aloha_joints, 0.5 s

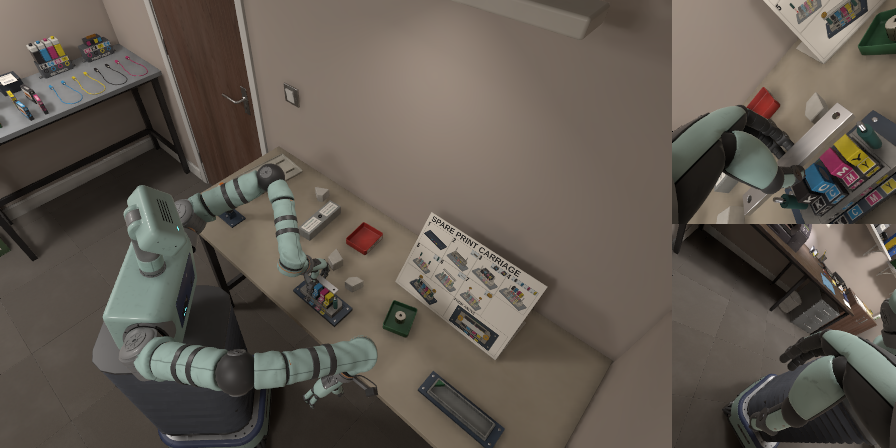R joints 120 50 -127 62 -98 140 -53, 520 -307 183, 0 0 -100, -95 -30 0, 63, tips 13 2 105, 18 77 106, 3 77 105. L joints 113 45 -99 108 -141 111 -84, 502 112 125, 0 0 -100, -70 -71 0, 17, tips 13 -25 104, 18 -55 105, 3 -55 105. Torso joints 224. Base. Camera 551 -714 1314, 1 67 -74, 100 -2 -1
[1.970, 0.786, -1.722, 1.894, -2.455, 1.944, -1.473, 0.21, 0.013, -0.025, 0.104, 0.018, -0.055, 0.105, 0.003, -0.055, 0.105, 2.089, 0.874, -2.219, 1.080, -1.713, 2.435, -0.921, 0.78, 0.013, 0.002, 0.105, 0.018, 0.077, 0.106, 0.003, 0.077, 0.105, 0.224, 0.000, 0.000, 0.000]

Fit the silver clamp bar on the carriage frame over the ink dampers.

[1.969, 0.782, -1.722, 1.888, -2.454, 1.943, -1.476, 0.03, 0.014, -0.040, 0.099, 0.017, -0.045, 0.102, 0.003, -0.051, 0.103, 2.085, 0.872, -2.221, 1.074, -1.713, 2.436, -0.926, 0.78, 0.013, 0.001, 0.105, 0.018, 0.077, 0.105, 0.003, 0.077, 0.105, 0.224, 0.000, 0.000, 0.000]
